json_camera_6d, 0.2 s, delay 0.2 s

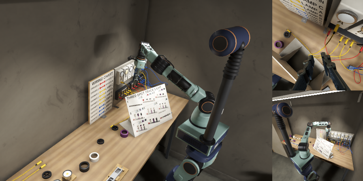R -11 -79 1681, -24 87 44, -21 -49 85, 25. Base. Camera 1036, 10 -87 -48
{"arm": {"position": [-0.011, -0.079, 1.681], "rotation": [-0.947, -0.115, -0.301, -0.210, -0.488, 0.847], "gripper": 0.025}, "base": [0.000, 0.000, 0.000]}

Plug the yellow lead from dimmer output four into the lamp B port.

{"arm": {"position": [-0.055, -0.041, 1.614], "rotation": [-0.790, 0.069, -0.610, -0.572, -0.441, 0.691], "gripper": 0.025}, "base": [0.000, 0.000, 0.000]}
